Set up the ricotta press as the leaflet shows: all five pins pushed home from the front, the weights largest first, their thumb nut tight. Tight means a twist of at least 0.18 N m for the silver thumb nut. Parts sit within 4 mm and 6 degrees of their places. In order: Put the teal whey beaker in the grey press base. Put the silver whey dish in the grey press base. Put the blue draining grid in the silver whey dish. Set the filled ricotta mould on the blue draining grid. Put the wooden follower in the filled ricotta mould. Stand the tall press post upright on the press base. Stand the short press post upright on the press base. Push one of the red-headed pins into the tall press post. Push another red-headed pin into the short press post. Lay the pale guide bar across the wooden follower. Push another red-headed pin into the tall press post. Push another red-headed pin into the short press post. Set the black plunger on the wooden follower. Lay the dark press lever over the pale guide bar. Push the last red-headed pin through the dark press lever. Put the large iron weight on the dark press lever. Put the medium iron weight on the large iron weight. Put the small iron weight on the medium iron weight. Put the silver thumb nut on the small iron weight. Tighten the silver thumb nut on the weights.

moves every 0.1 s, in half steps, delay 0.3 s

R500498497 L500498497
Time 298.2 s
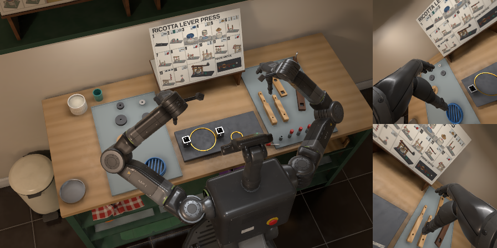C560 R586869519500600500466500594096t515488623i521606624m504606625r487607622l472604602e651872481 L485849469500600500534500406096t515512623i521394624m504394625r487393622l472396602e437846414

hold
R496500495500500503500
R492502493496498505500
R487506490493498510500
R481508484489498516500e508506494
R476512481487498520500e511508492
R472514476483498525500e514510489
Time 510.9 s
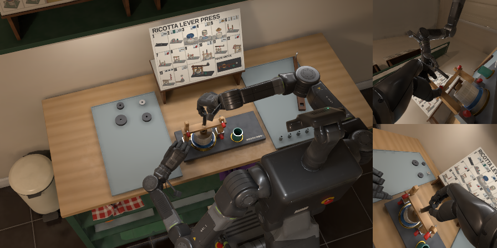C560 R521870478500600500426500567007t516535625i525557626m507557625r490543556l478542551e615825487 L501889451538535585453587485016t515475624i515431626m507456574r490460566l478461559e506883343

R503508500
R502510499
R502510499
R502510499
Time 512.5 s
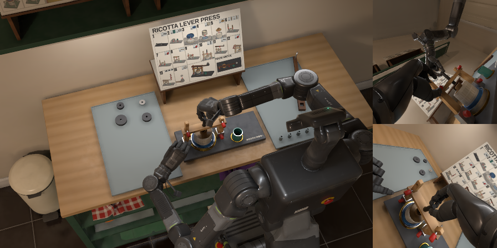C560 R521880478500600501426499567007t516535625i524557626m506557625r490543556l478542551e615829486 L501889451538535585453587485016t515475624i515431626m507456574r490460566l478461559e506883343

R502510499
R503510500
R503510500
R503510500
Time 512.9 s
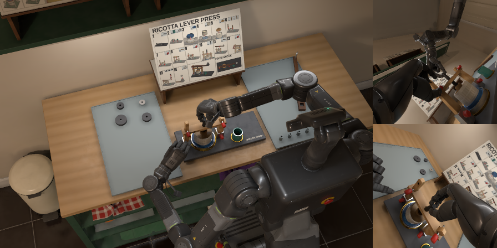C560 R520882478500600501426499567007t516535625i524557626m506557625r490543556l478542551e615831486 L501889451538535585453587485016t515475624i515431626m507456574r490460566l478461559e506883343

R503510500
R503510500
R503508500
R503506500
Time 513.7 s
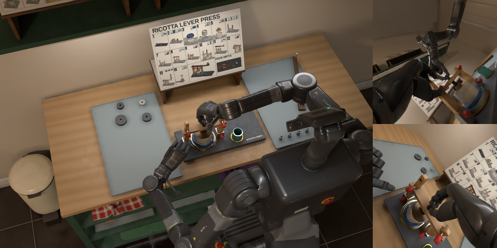C560 R521887478500600501426499567007t516535625i524557626m506557625r490543556l478542551e615833486 L501889451538535585453587485016t515475624i515431626m507456574r490460566l478461559e506883343

Rt502513496i498490497m500495498
Rt501503499i499498499m500499499
Rt500499500i500501500m500501500
Rt500499500i500501500m500501500
Rt500498500i500502500m500502500
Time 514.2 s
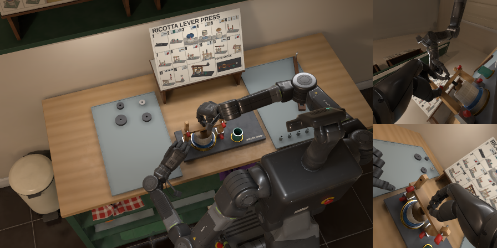C560 R521887478500600501426499567007t515535625i524557626m506557625r490543556l478542551e615834486 L501889451538535585453587485016t515475624i515431626m507456574r490460566l478461559e506883343

Rt500498500i500502500m500503500
Rt500494499i500507499m500507499r500499502l500499501
Rt500490500i499512500m500512500r500496504l501498505
Rt500486500i499515500m500515500r500499505l500499503
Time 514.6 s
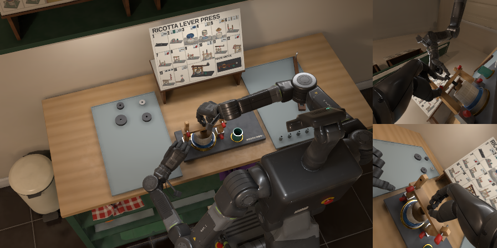C560 R521887478500600501426499567011t515533625i524559626m506559626r490543556l478542551e615833486 L501889451538535585453587485016t515475624i515431626m507456574r490460566l478461559e506883343

Rt500487500i500513500m500513500r500499503l501499505
Rt500492500r500501504l501499504
Rm500503500
Ri500501500r500500503l500499502
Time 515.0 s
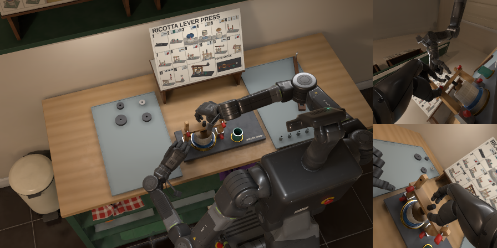C560 R521887478500600501426499567038t515520625i523574626m506574625r490541560l478540555e615833486 L501889451538535585453587485016t515475624i515431626m507456574r490460566l478461559e506883343

hold
Rr500500502l500500501
Rr500499501
Rr500499501
hold
R500494500
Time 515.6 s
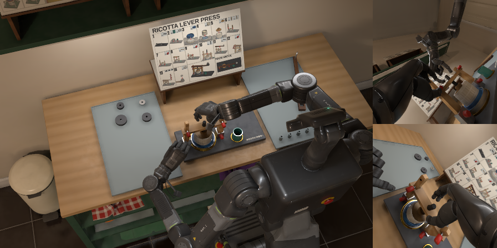C560 R521887478500600501426499567049t515515625i524579626m506579625r490541564l478539559e615834486 L501889451538535585453587485016t515475624i515431626m507456574r490460566l478461559e506883343

R502486499
R504474502
R511458504e509472508
R522450513501496502500
R543458528503492500500
R565478544503490498500
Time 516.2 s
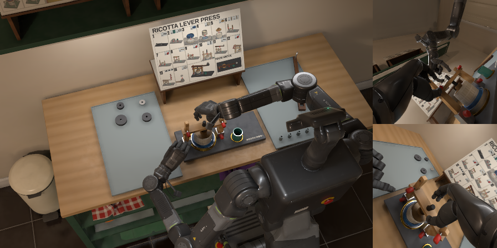C560 R520884478500600501426499567049t515515625i524579626m506579625r490540566l478539559e615832486 L501889451538535585453587485016t515475624i515431626m507456574r490460566l478461559e506883343

R583500555503488498500
R591516559503486498500e601500525
R595524561505484496500e606502518
R595526561506484498500e606502511
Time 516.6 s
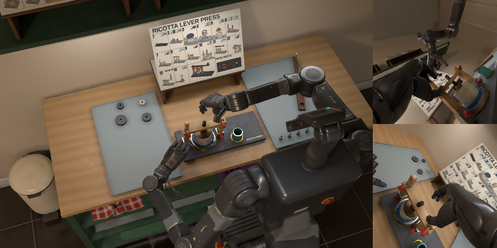C560 R528877483500600503423498564049t515515625i524579626m506579625r490540566l478539559e624828490 L501889451538535585453587485016t515475624i515431626m507456574r490460566l478461559e506883343

R595526561506484498500e605504504
R597528563505484496500e603502498
R595526561503484498500e598500492
R595528561503484498500e595498487
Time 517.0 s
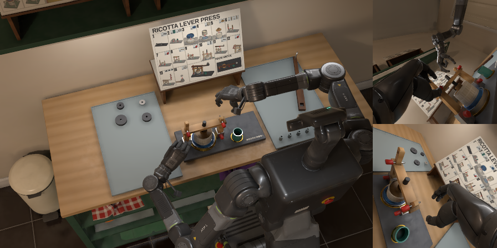C560 R544880494501600506417498556049t515515625i524579626m506579625r490540566l478539559e645828494 L501889451538535585453587485016t515475624i515431626m507456574r490460566l478461559e506883343

R598526562506484498500e591496482
R597526563506484498500
R595526561506486498500
R594526562505486496500
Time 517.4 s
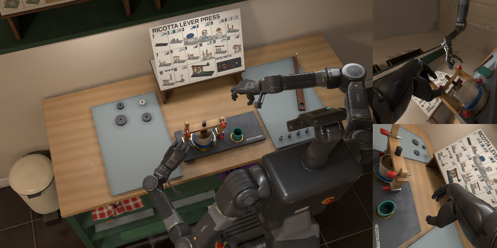C560 R565887508502600510411497545049t515515625i524579626m506579625r490540566l478539559e665828493 L501889451538535585453587485016t515475624i515431626m507456574r490460566l478461559e506883343

R595526561505484496500
R595526561504484499500
R597526563504484499500
R597526563506484498500e537500480
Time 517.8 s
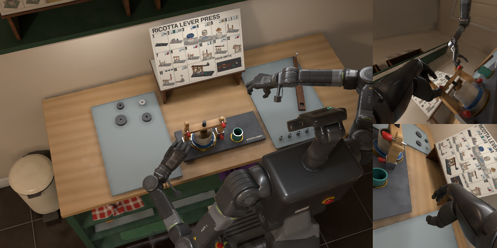C560 R584892521502599514407497535049t515515625i524579626m506579625r490540566l478539559e681828489 L501889451538535585453587485016t515475624i515431626m507456574r490460566l478461559e506883343

R594526562506484495500
R594526562506484495500
R593528561505482496500
R594526560506482498500
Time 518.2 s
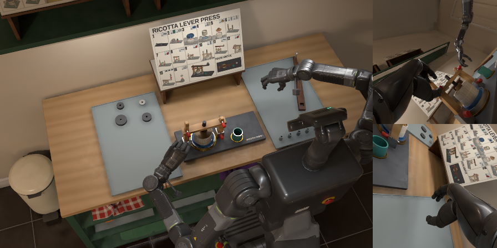C560 R604898534501598517403497525049t515515625i524579626m506579625r490540566l478539559e690828484 L502889451538535585453587485016t515475624i515431626m507456574r490460566l478461559e506883343

R594526560506484498500
R591528559506484498500
R581532555506486498500
R567538547505488496500e470524513
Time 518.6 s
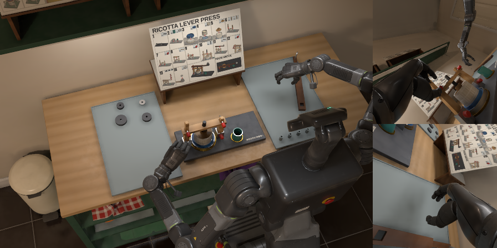C560 R622903547501598521401498513049t515515625i524579626m506579625r490540566l478539559e694833481 L502889451538535585453587485016t515475624i515431626m507456574r490460566l478461559e506883343

R547544533503492498500
R529544519
R512536506502498499500
R504524502
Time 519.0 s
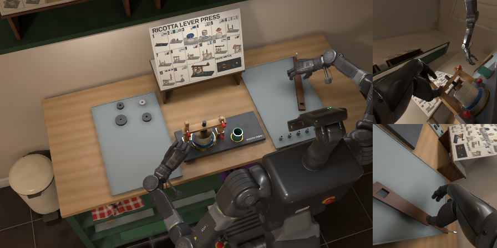C560 R638909557500597524400499505049t515515625i524579626m506579625r490540566l478539559e691839481 L502889451538535585453587485016t515475624i515431626m507456574r490460566l478461559e506883343

hold
hold
hold
hold
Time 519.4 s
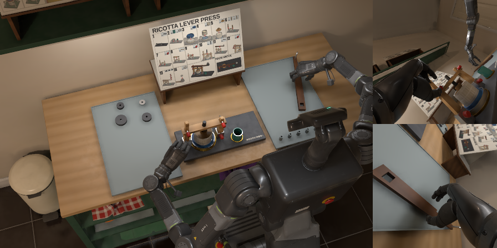C560 R643918560500597525400500502049t515515625i524579626m506579625r490540566l478539559e686843482 L502889451538535585453587485016t515475624i515431626m507456574r490460566l478461559e506883343

hold
R497498500
hold
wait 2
R499506498
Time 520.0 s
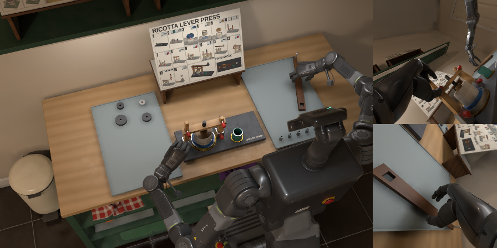C560 R643918560500597526400500502049t515515625i524579626m506579625r490540566l478539559e686844482 L502889451538535585453587485016t515475624i515431626m507456574r490460566l478461559e506883343

R499514498
R499524498
R502528499
R500524497
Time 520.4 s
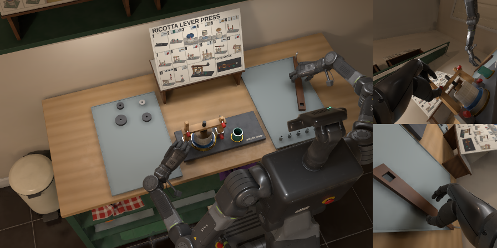C560 R642919560500597526400500502049t515515625i524579626m506579625r490540566l478539559e686844482 L502889451538535585453587485016t515475624i515431626m507456574r490460566l478461559e506883343

R500516500
hold
hold
hold
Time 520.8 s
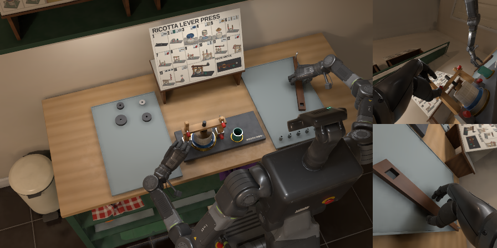C560 R642924560500597525400500502049t515515625i524579626m506579625r490540566l478539559e683847482 L502889451538535585453587485016t515475624i515431626m507456574r490460566l478461559e506883343

hold
hold
R502502499
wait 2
Rt500505500i500495500m500495500
hold
Rt500505500i500495500m500495500
Rt500505500i500494500m500495500
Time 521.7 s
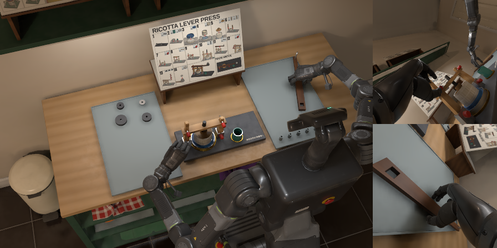C560 R643925560500597526400499502049t515515625i524579625m506579625r490540566l478539559e683848482 L502889451538535585453587485016t515475624i515431626m507456574r490460566l478461559e506883343

Rt500504500m500495500
Rt500505500i500494500m500495500
Rt500505500i500494500m500495500
Rt500500499i500494500m500499500
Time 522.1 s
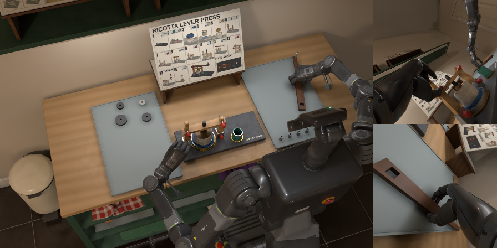C560 R642925560500597526400499502036t515521625i523574626m506571625r490540566l478539559e683848482 L502889451538535585453587485016t515475624i515431626m507456574r490460566l478461559e506883343

Ri500493500
Ri500496500
Rt501518496i499492497m500492497r500500499l500500499
Rt503534489i498485494m499485494r500500497l501500497
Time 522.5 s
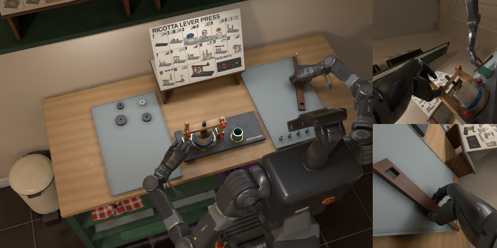C560 R642924560500597526400499502031t515522625i523569626m506569626r490540566l478539559e683848482 L502889451538535585453587485016t515475624i515431626m507456574r490460566l478461559e506883343

Rt505543482i498479492m499480491
R500502500r500500497l501501497
R499496498t505540483r500500497
R499486498l500500498
R493468498500502500500r500500497l500500498
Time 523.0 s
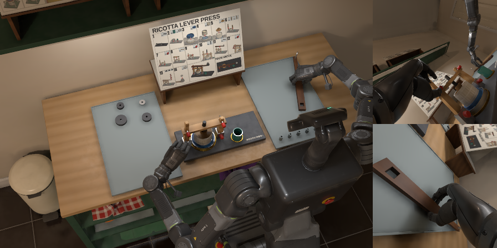C560 R643925560500597526400499502027t515525624i523567625m506567625r490540563l479539557e683848482 L502889451538535585453587485016t515475624i515431626m507456574r490460566l478461559e506883343

R485444496500504500500t504534487i497483495m499484494l500500498
R466432488500510500500t503529490i497486496m499486495r500501497l500501498e538450497
R444426479500518500500t504533488i497483495m498484494l500501498e538446497
R423434470500526500500t504537485i498481494m498482493l500501498e529446499
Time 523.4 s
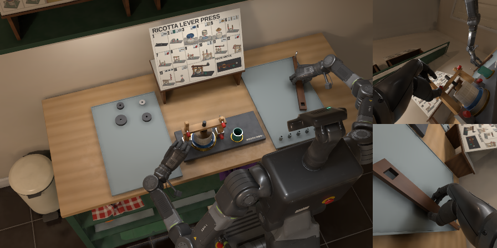C560 R642922560500597526400500502027t515525624i525567625m507567625r490540560l479540554e685846482 L502889451538536585453587485016t515475624i515431626m507456574r490460566l478461559e506883343

R408440466500530500500t505540482i498479492m499480491r499501499e510446507
R402446466500532503500l500501499e495444514
R402448466500532503500r500501499e483446518
R404452464498532501500r500502499
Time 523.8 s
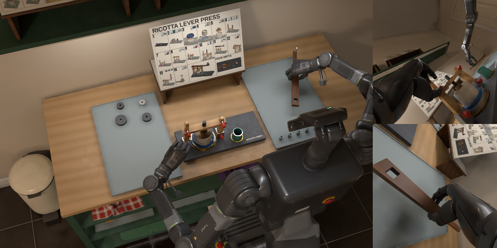C560 R632909556504597526401500514027t515525624i524567626m506567625r490541557l478541552e692836481 L502889451538535585453587485016t515475624i515431626m507456574r490460566l478461559e506883343

R403452463497534500500
R398448464500536500500
R398446464500538500500
R397446465501538502500
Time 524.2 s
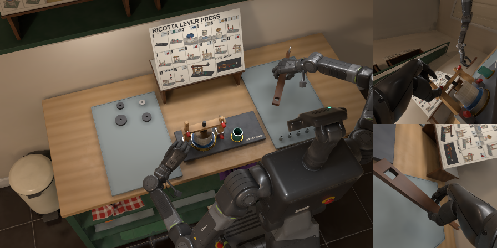C560 R613899549509597524406500534027t515525624i525567625m507567625r490542556l478542551e689826485 L502889451538535585453587485016t515475624i515431626m507456574r490460566l478461559e506883343

R399448465500538500500
R399448465500536500500e403480527
R399448465500536500500e397476522
R399448465500536500500e392476516
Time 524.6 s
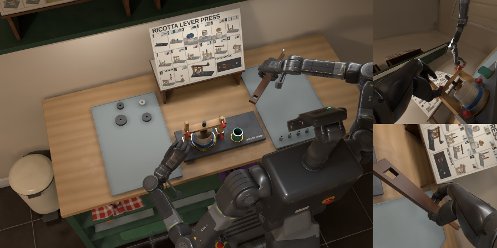C560 R596891543514597521416500554027t515525624i525567625m507567625r490543556l478542551e677822490 L502889451538535585453587485016t515475624i515431626m507456574r490460566l478461559e506883343

R401450464500534500500e382478508
R400448462500534500500
R401446464500534500500
R404450464500534500500
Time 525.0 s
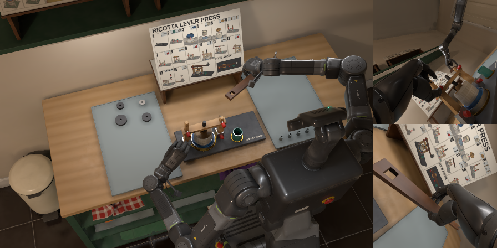C560 R573879535519597517434500576027t515525624i525567625m507567625r490543556l478542551e657818495 L501889451538535585453587485016t515475624i515431626m507456574r490460566l478461559e506883343

R407450465500532500500
R419456468500528500500e388476464
R441466477500520500500e416486468
R466478488503512500500t506540482e452500479
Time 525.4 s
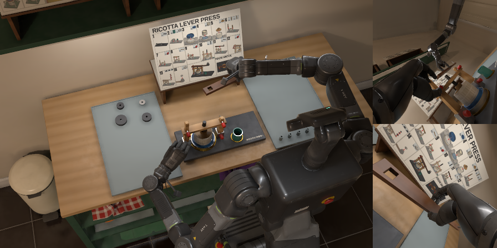C560 R555871528523597512452500588027t515525624i525567625m507567625r490543556l478542551e632814493 L501889451538535585453587485016t515475624i515431626m507456574r490460566l478461559e506883343

R488490494
hold
R503496500500500500500
hold
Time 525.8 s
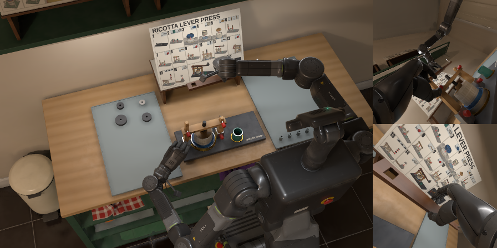C560 R539863522525597508469500595027t515525624i525567625m507567625r490543556l478542551e615812487 L501889451538535585453587485016t515475624i515431626m507456574r490460566l478461559e506883343

hold
hold
hold
R504498499
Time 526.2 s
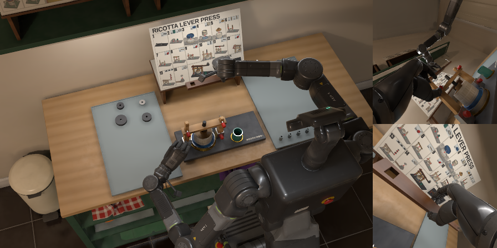C560 R539862522525597508469500595027t516525624i525567625m507567625r490543556l478542551e614812486 L502889451538535585453587485016t515475624i515431626m507456574r490460566l478461559e506883342

R507496500
hold
hold
hold
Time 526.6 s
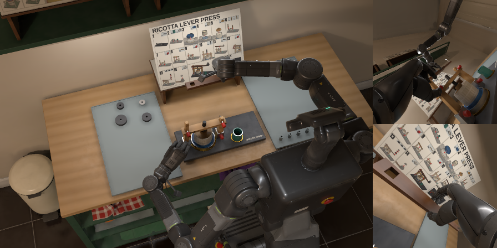C560 R539862522525597508469500595027t516525624i525567625m507567625r490543556l478542551e614812486 L501889451538535585453587485016t515475624i515431626m507456574r490460566l478461559e506883343

B498501500
B490506500
B477514500
B464521500
B455526500
